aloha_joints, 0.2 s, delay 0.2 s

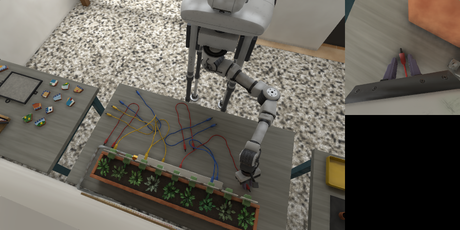R joints -73 88 88 86 113 78 -56, 807 356 20, 31 30 -90, 67 -74 -2, 29. Torso joints 603. Base. Camera 1095 82 1169, -43 -18 -89, -33 94 -3
[-1.274, 1.538, 1.541, 1.495, 1.980, 1.357, -0.984, 0.27, 0.603, 0.000, 0.000, 0.000]

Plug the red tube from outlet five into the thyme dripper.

[-1.275, 1.531, 1.548, 1.495, 1.989, 1.348, -0.986, 0.00, 0.603, 0.000, 0.000, 0.000]
